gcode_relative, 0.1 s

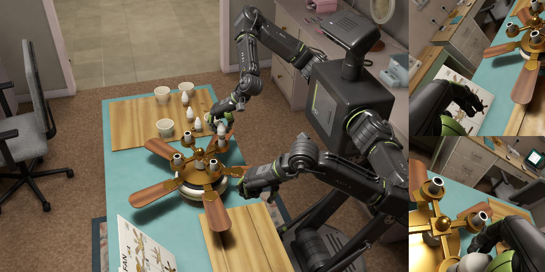R 434 -90 271, 0 1 -100, 90 -43 -1, 26, tips 14 24 124, 24 64 125, 6 65 126, -10 43 56, -22 42 51. L 433 346 368, 0 -1 -100, -82 57 0, 49, tips 15 -15 124, 24 -78 125, 6 -79 126, -9 -40 66, -22 -39 60. Base. Camera 709 1088 1220, -14 -77 -63, -98 20 -4

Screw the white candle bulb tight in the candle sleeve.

T1 G91 G1 X-0.3 Y-0.4 Z0.1 A0.0 B-0.1 C-11.2 S11.0
T2 G91 G1 X0.0 Y0.0 Z0.0 A0.0 B0.0 C0.0 S48.6
